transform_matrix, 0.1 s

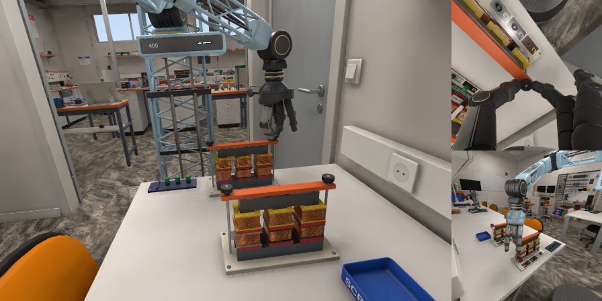R 455 359 197, -1 2 -100, -72 69 2, 18, tips 0 -23 175, 30 99 175, 0 19 177, -30 98 175. Camera 1231 133 430, -94 7 -34, 9 99 -6
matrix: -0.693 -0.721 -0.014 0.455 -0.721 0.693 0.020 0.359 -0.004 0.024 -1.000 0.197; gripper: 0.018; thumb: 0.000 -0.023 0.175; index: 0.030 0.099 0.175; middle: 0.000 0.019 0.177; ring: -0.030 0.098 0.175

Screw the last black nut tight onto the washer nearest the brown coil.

matrix: -0.753 -0.658 -0.013 0.454 -0.658 0.753 0.021 0.359 -0.004 0.024 -1.000 0.198; gripper: 0.003; thumb: 0.000 -0.012 0.171; middle: 0.000 0.004 0.171
